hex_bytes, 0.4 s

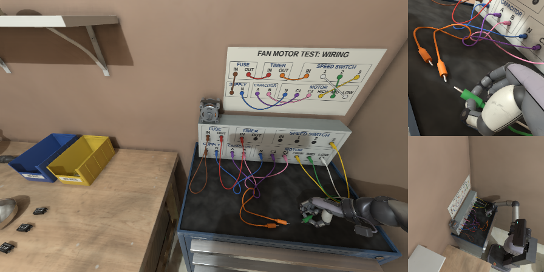R 344 544 240, -38 90 -19, -45 0 89, 2, tips 15 28 90, 16 48 92, 6 37 53, -8 35 47. Base. Head 6 38. Camera 1530, 0 61 79, 100 0 0

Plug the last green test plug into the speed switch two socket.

7B87AD8D781C7967C5FFF800800800800800800800800800800800800800800800800800
